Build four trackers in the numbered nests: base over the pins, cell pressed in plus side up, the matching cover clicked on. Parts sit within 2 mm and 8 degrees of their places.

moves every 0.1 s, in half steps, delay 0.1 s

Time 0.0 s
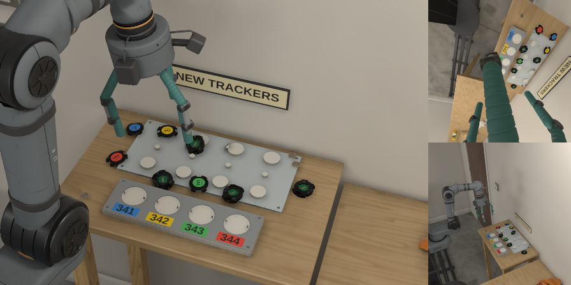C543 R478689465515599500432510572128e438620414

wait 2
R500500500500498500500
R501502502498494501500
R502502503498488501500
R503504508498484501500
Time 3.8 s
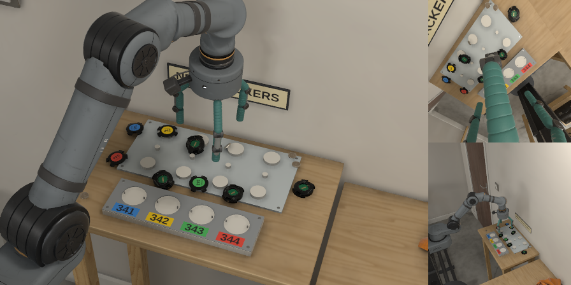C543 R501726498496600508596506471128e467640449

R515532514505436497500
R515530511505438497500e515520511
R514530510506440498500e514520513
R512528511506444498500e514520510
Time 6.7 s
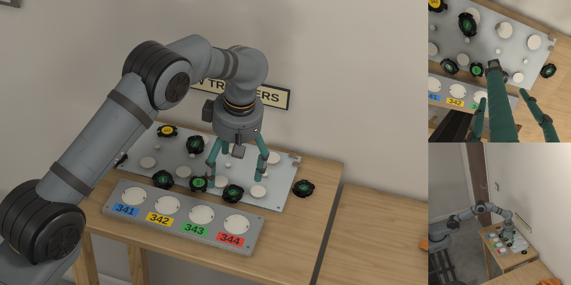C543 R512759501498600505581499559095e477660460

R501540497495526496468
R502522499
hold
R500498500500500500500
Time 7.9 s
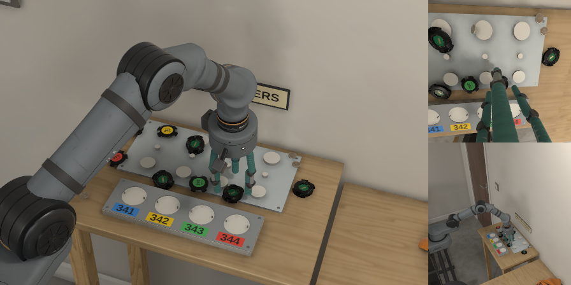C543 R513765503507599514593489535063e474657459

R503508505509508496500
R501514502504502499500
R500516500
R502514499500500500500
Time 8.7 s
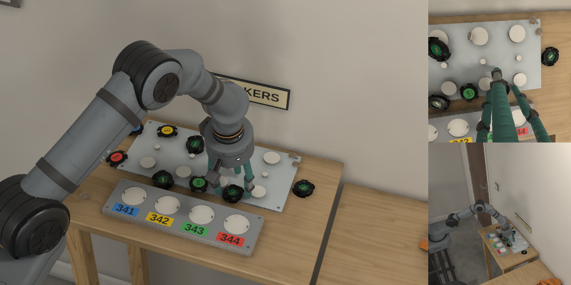C543 R514768504510597520594484529063e474658459

hold
hold
hold
R498498501
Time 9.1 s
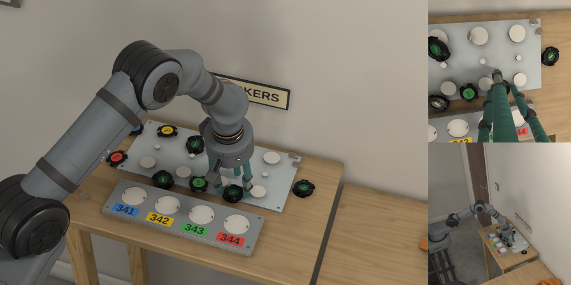C543 R514768504510597520594484529054e474658459

R500484500
R499470498500504500497
R494466492499520503500
R488472482496538505500
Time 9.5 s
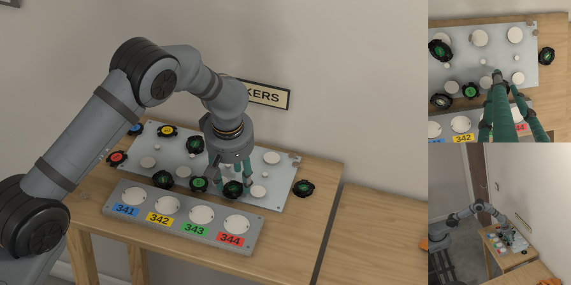C543 R514764503511597520595484526054e473656458

R483482475496552505500
R477490470495558503500
R477494467497560502500
R477496467497562502500e461496500
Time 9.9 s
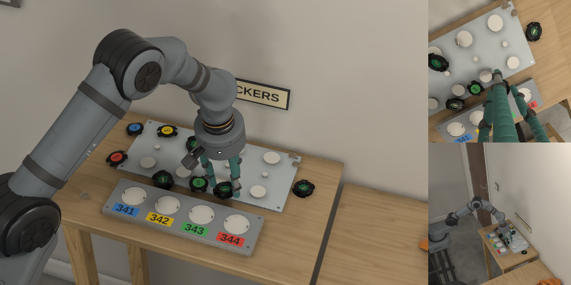C543 R509760497514598512598488483054e465651457

R477500467496562501500e462498502
R475502467497562499500e467498501
R476502465498562497500
R477502467498562497500
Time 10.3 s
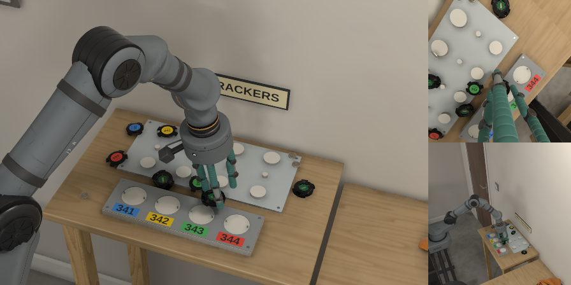C543 R504761490518598504580487441054e457650456

R477504470499560496500
R481506472499554496500
R486510480499540496500
R492514488499528496500
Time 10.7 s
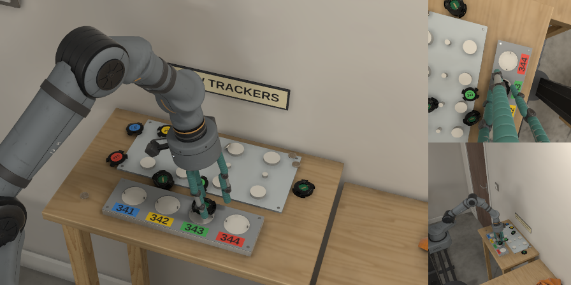C543 R500762484521598496551486415054e452650457

R497512495
R500504500500504500500
hold
hold
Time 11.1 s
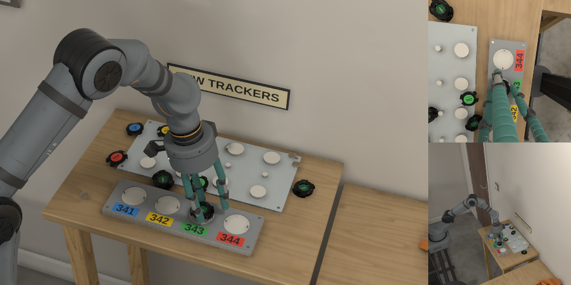C543 R499763483521598495545486412054e452652457

hold
R497502499
R499506498
R499510498
R500510500
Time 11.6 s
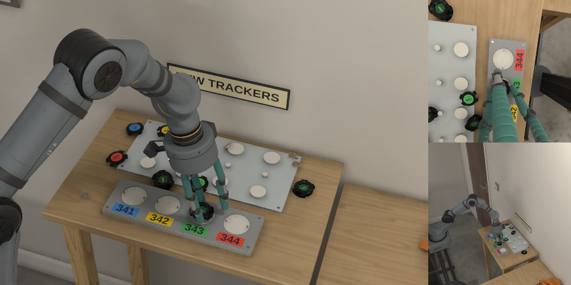C543 R499764483521598495545485412054e452652457

R500510500
R500506500
R500502500
hold
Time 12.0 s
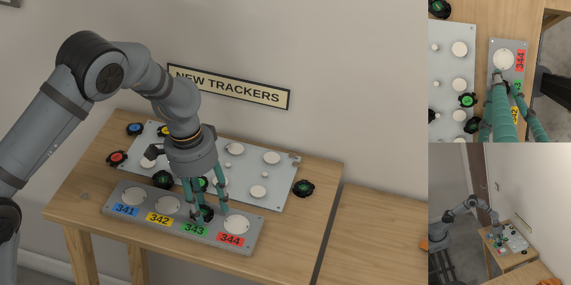C543 R499766483521598495546486412054e452653458

hold
R500502500497500499508
hold
hold
hold
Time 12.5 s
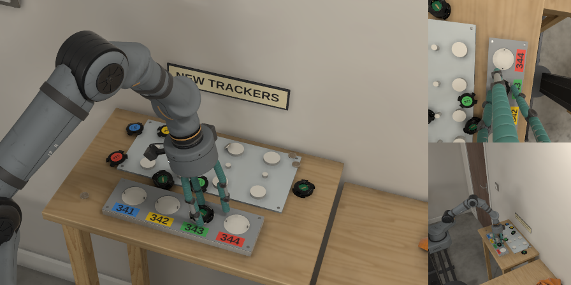C543 R499766483521598494545485412061e452653458

R499494503
R498480504500498500500
R499472523501488502500
R494480551502470503500
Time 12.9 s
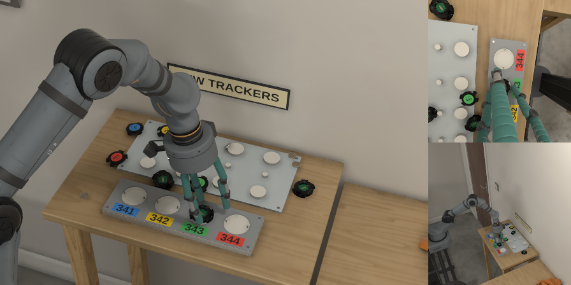C543 R499762485521598495549485414062e452651458

R491490579504454502500
R488498596504444502500
R486500600504440502500
R486500600504440499500
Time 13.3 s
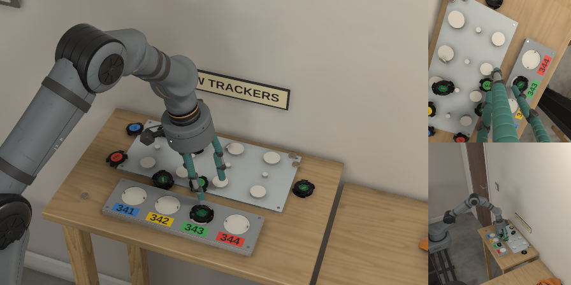C543 R496761504519598505578488439062e452653464

R487498601508440497500
R485500602508440497500
R488502598507444495500
R489504593507446493500
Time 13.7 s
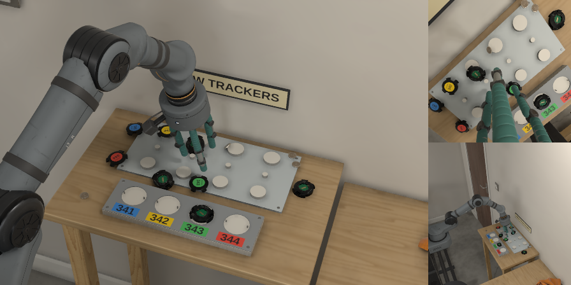C543 R494761523517597515595487473062e453658469

R492510576507454493500
R494520548507468495500
R499520523503482498500
R501510509
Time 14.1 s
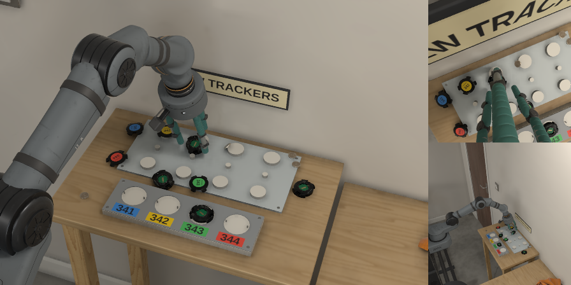C543 R492764537516596523599483502062e454666475

R502502503503500501500
hold
hold
R498508501499500503497
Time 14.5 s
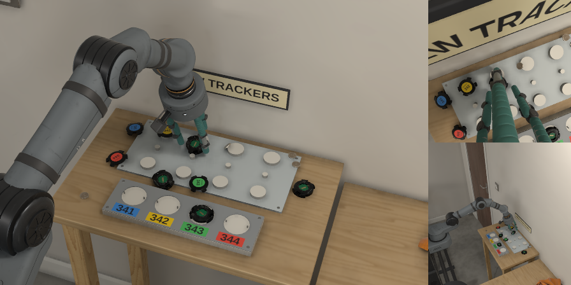C543 R492764537516596524599483502062e454666475

R498514501
R500516500499500503500
R498514501
hold
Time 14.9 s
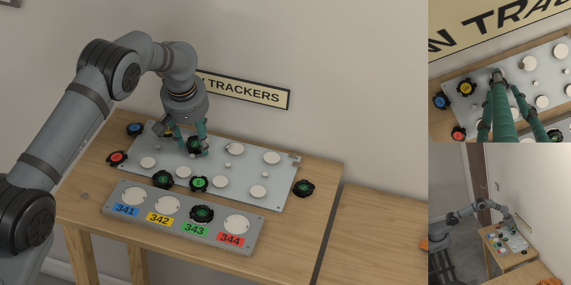C543 R492767538514596524599485502059e455668475

hold
R500500500
hold
R500500500500500500489
R500500500
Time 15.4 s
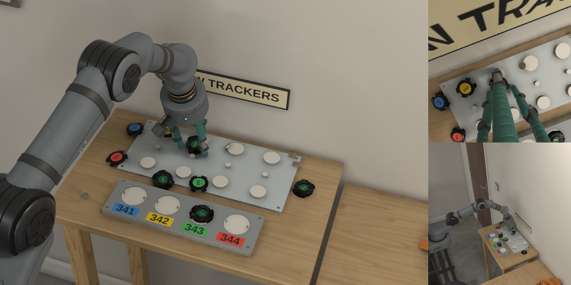C543 R492768538514596524599485503058e456669475

hold
hold
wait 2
R500498500500500500497
R502484499501502502500
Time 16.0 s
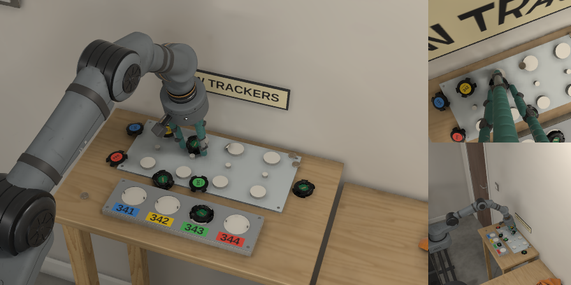C543 R492768538514596524599485503050e456668475

R498470494499506503500
R494470477500524507500
R488480465501542512500
R484488453499556516500
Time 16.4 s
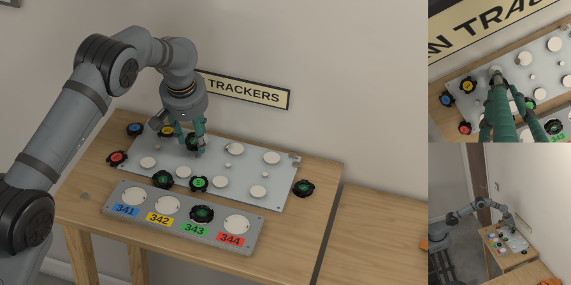C543 R491763534513597523599489490050e455664474

R483494446500560517500
R483498444499562516500
R483500444496562515500
R481500445496562515500e482486481
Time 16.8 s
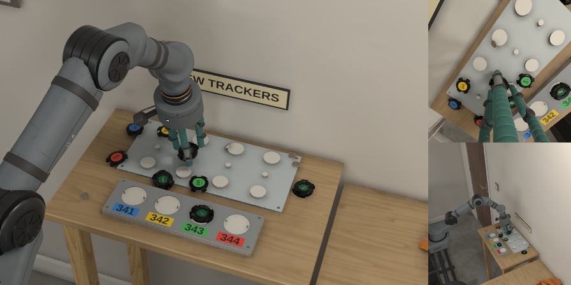C543 R487761523510598518585501448050e452658470

R483502444497562514500
R481502445496562512500
R483500444495562511500
R483500444495562511500
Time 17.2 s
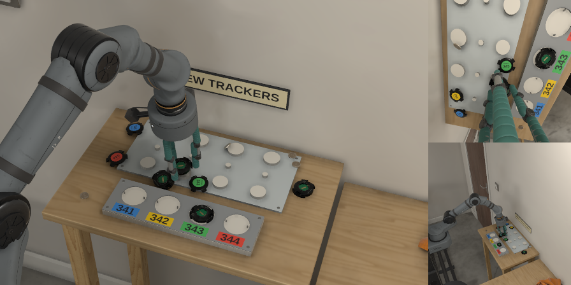C543 R483762510507599511547507412050e449653464

R483500444495564511500
R481500445494564509500
R481502445493562507500
R484504448493560507500
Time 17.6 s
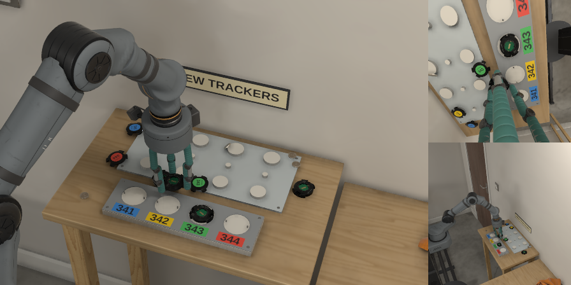C543 R479762499504600507506507400050e447651461

R484506453493556507500
R489512464493542505500
R494516477497528502500
R496512491498516501500
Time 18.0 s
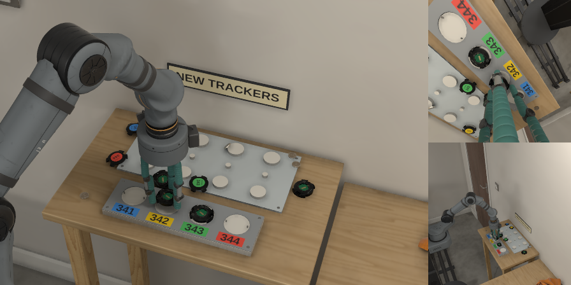C543 R476764489501600502468502405050e446650458

hold
hold
R500500500498498501500
R503502501499496503500
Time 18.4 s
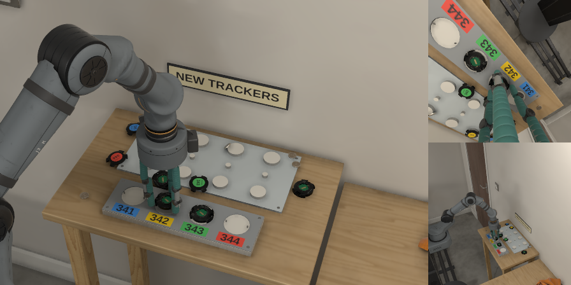C543 R476765489501600501465502406050e446650458

R503506501
R500510500
R499512498
R500510500
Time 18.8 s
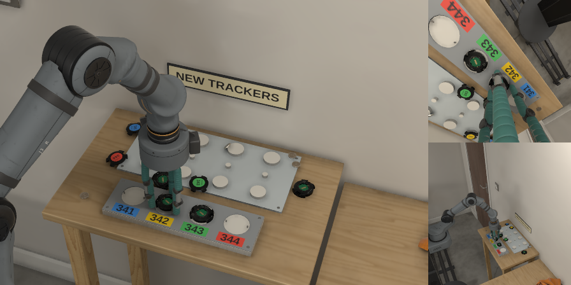C543 R476767489500600501467501406050e448651458

R500506500
hold
hold
R500502500500500500522
hold
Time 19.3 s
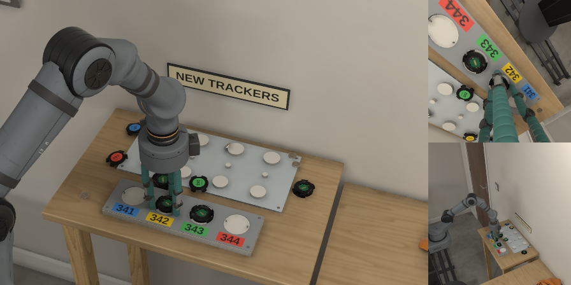C543 R477767489500600501467501406050e448652459

hold
hold
hold
hold
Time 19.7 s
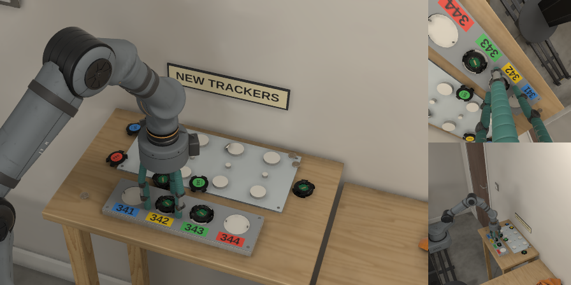C543 R477767489500600501467501406072e448652459

R500490500
R498474501
R500468507502486499500
R500478514505464497500
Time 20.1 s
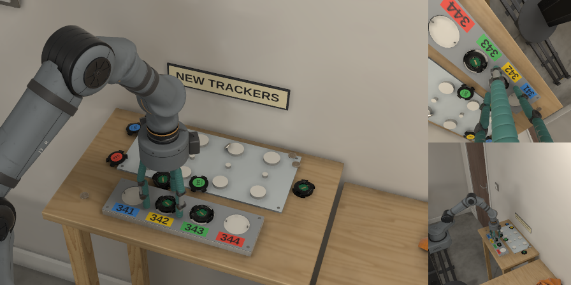C543 R476764489500600502468502405072e446649457

R499488523507448495500
R498494528508440494500
R499496530507438493500
R498498528507436493500
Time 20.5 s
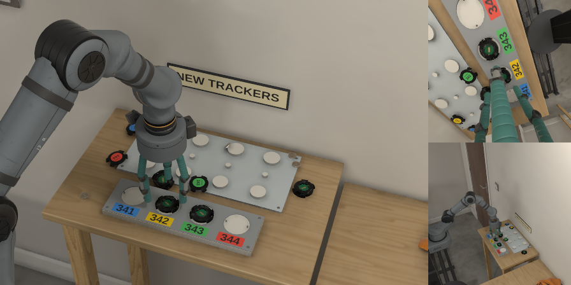C543 R476761494502600506501506400072e445648458

R496498529506436491500
R499498530506438488500
R499498530506438488500
R500500529506436488500
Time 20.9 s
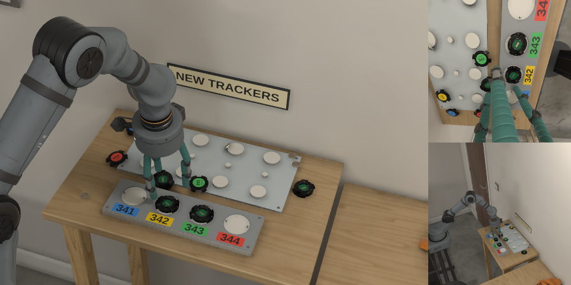C543 R476761500505599512548508412072e444647459

R499502530505436487500
R498502528504438485500
R496502529504438485500
R498504528503438483500
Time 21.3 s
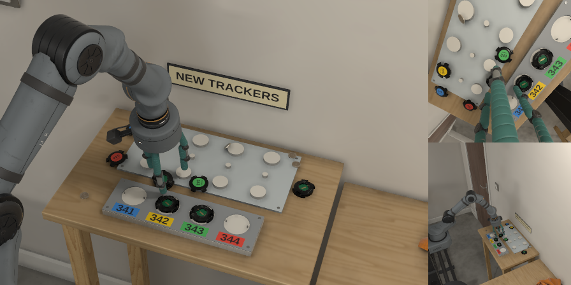C543 R475761506508598519583504445072e444647460

R499506527503440483500e495508506
R498510526503442483500
R498512518503452483500
R500518510502468489500
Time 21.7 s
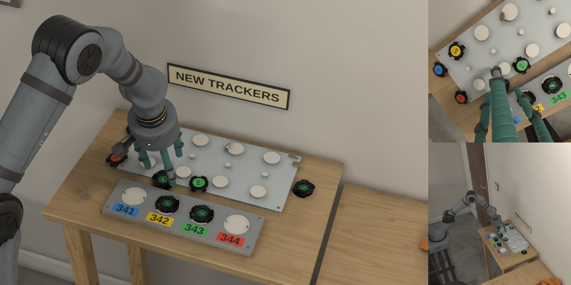C543 R475762513511596525599493487072e443648462

R499516503501482494500
R501508502501492497500
hold
hold
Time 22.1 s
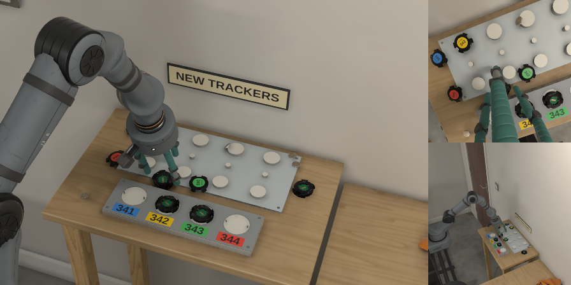C543 R475765514512595528599487503072e444650463

R500506500
R501512502
R501516502
R500514500
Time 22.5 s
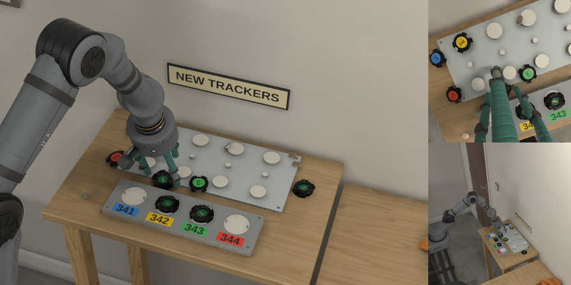C543 R475767514512595528599487503072e444651464

hold
hold
R500500500
hold
R500500500498500501489
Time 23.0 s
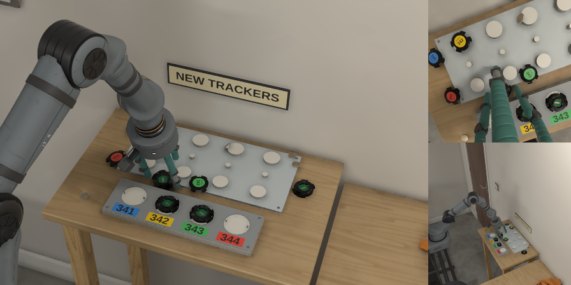C543 R475768514512595528599487503072e444652464

hold
R500500500500500500500
hold
R500498500
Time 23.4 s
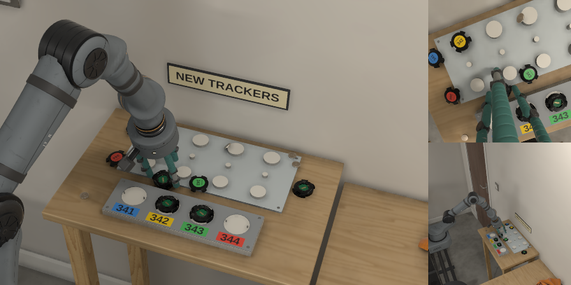C543 R475768514512595527599487503063e445652464

R500484500
R499470498498506501497
R495470493500524507500
R492480488499544513500
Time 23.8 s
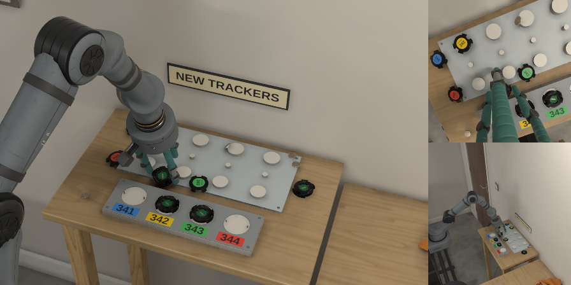C543 R475764514512596527599488500063e444650463

R489488484497556517500
R486492483497562517500
R485494481499564516500
R485496479497564514500
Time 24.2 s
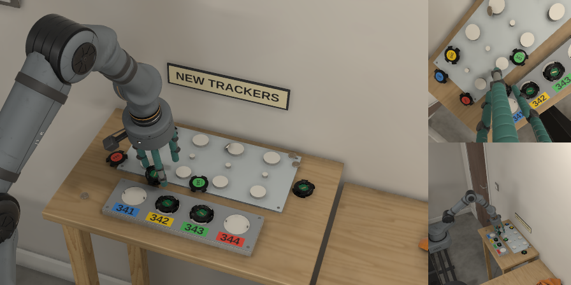C543 R472762510510597520588501453063e440647461

R485496479496564515500
R486498480496564512500
R486500480495564511500
R484500480495564511500
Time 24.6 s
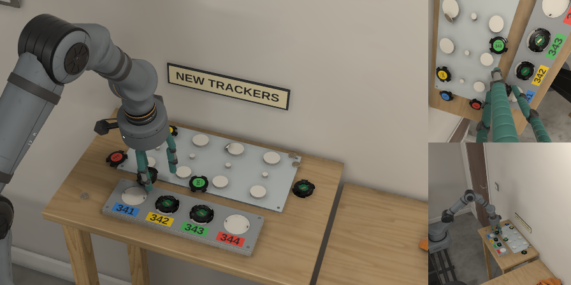C543 R469761505508599513556506417063e438647461

R484500480495564511500
R485500479496564508500
R485500479495564506500
R482500478495564506500
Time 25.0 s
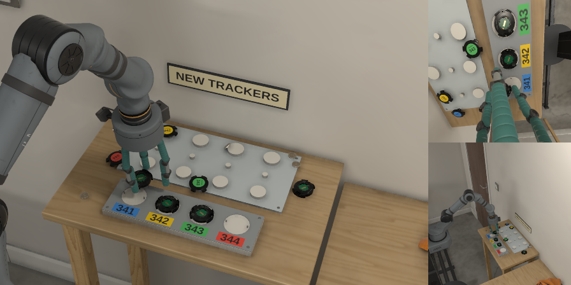C543 R466761501507599508517506402063e436647461

R484502480495566506500
R484502480493564505500
R485502479492564503500
R485502479493564500500
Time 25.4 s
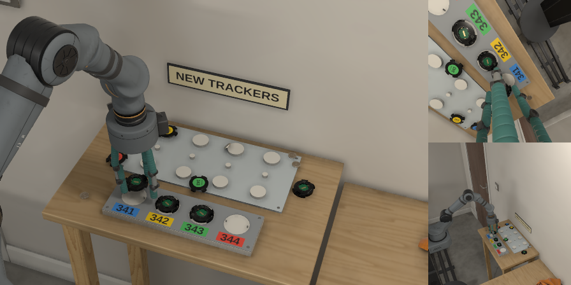C543 R462761497504600501468502405063e434648460

R486504480493562500500
R488506482493558500500
R489512488494544499500
R495514493497530499500
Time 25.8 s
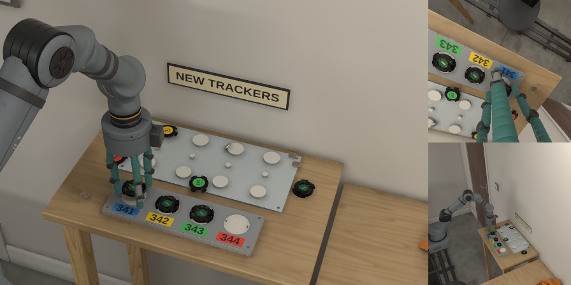C543 R459762493503600494430498428063e432649461

R499508498500516500500
R500502500
hold
hold
R499502498498498501500
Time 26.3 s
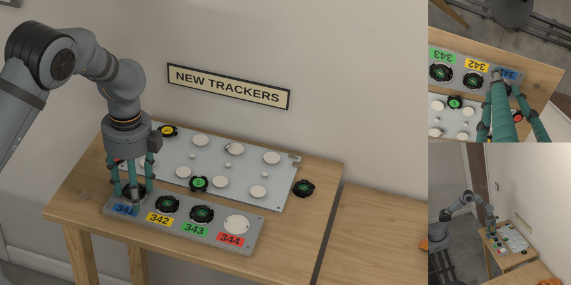C543 R459764492502600494423498436063e432650461

R499506498
R500510500
R500510500
R500510500e498512501
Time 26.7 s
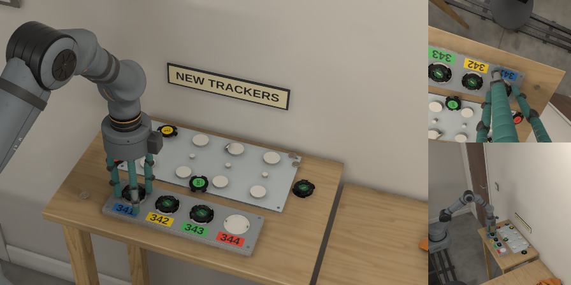C543 R459765492502600493424497435063e433651462

R500510500501500502500
hold
R500502500500500500500
hold
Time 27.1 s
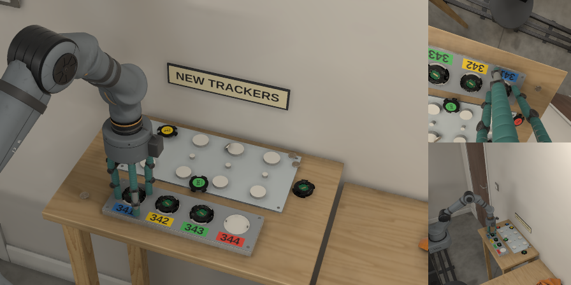C543 R459767492501600493424496435063e433653462

hold
R500502500500500500508
hold
hold
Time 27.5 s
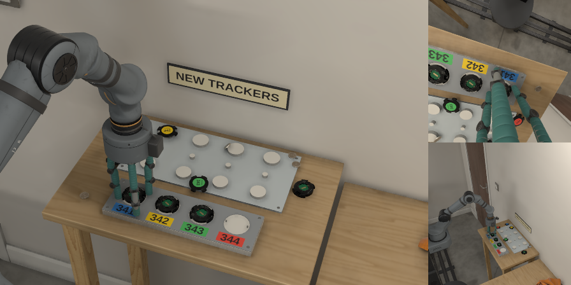C543 R459767492501600493424497435064e433653462

hold
R503492501
R504476502500498500500
R521470505502486499500
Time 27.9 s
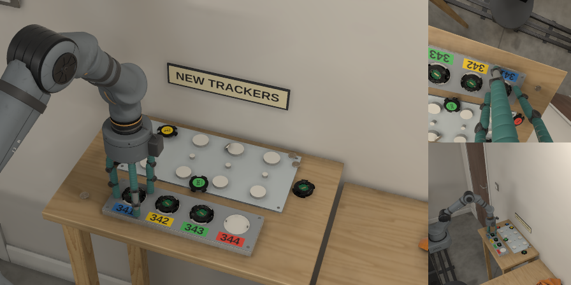C543 R459765492501600493425497434071e433652461

R550476509506466498500
R576488516509450499500
R590496518509440496500
R594500520508438494500
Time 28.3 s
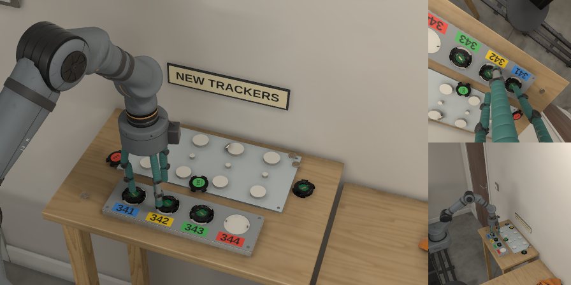C543 R473761495505600500451502413071e441650460

R592500521510438493500
R592500521509438492500
R594500520509436489500
R594500520508436487500
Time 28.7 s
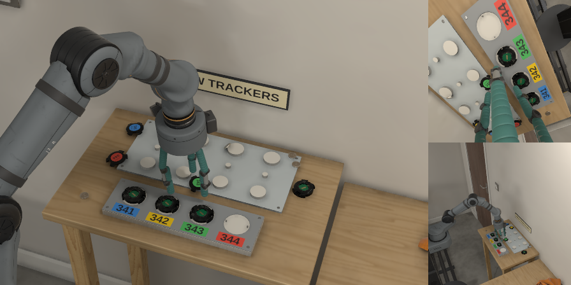C543 R491761499509599507490508401071e450652460

R592500521507438485500
R591500520507438485500
R594500520508438483500
R594500520506438481500
